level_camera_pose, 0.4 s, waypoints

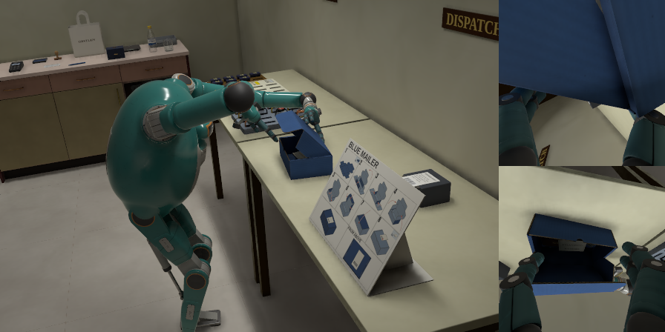R 5 712 1867, 47 84 28, -46 -4 89, 117, tips 0 -67 146, 12 67 147, -12 67 147. L 210 765 1982, 2 27 -96, 42 87 25, 111, tips 0 65 146, 12 -63 147, -12 -63 147. Base. Camera 879, -4 41 91, 100 9 0
R501678717547584528454496589117t500500500i500500500m500500500 L552691745502527404542587525111t500500500i500500500m500500500 B500500500

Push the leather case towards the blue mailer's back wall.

R499688714534582546415506552112t500503500i500497500m500498500 L552691745502527404542587526112
